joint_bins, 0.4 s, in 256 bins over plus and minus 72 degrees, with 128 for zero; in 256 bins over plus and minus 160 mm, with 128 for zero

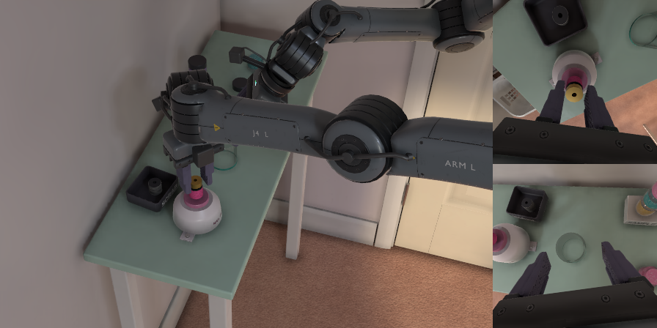R joints 23 28 -27 96 -51 -60 -105, 588 -192 98, 56 8 -83, 14 -99 0, 79. L joints 65 -17 -19 14 -47 -75 -160, 628 -24 101, 0 0 -100, -75 -66 0, 32. Torso joints 596. Base. Camera 374 882 1094, 12 -69 -71, -98 -18 1

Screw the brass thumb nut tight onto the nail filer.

128 128 128 128 128 128 128 214 127 128 129 129 128 127 138 88 128 128 128 128
